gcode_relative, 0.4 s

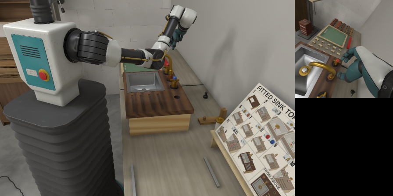R 617 -321 377, -9 18 -98, 90 44 0, 40, tips 15 19 125, 24 74 126, 7 74 125, -10 40 66, -22 39 59. Base. Camera -594 -624 786, 79 30 -54, 36 -93 1

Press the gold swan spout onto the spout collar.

G91 G1 X-8.7 Y-2.0 Z-62.0 A1.2 B0.4 C-0.7 S39.5
